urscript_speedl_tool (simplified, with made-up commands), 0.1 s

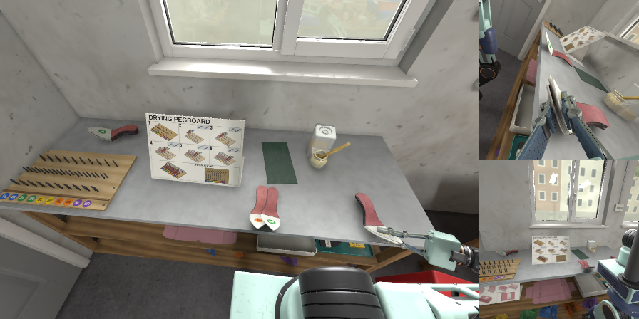R 516 706 262, -86 28 43, 7 -76 64, 11. Base. Head 6 49. Camera 757, 0 75 66, 100 0 0

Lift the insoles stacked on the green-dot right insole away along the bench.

speedl(in_tool([-0.014, -0.015, 0.008, 0.00, 0.00, 0.00]), a=5)
rq_move(255)
set_base([0.000, 0.000, 0.00])
set_head([0.00, 0.00])
